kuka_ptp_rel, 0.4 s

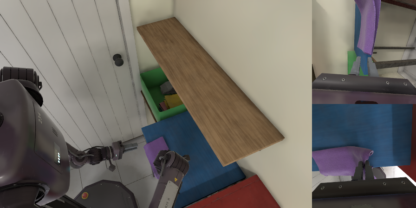R joints 43 28 -63 86 -72 -42 130, 472 -76 868, 15 11 -98, -4 -99 -12, 6. L joints -27 18 -44 90 48 11 -72, 365 124 830, 96 0 -27, -27 0 -96, 18. Torso joints 848. Base. Camera 335 -364 1800, 20 58 -79, 93 -38 -5

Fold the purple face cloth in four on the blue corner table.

R: PTP_REL {A1 -1.17, A2 1.29, A3 -0.37, A4 -2.06, A5 2.97, A6 1.56, A7 -3.95}
R: GRIP(4.4)
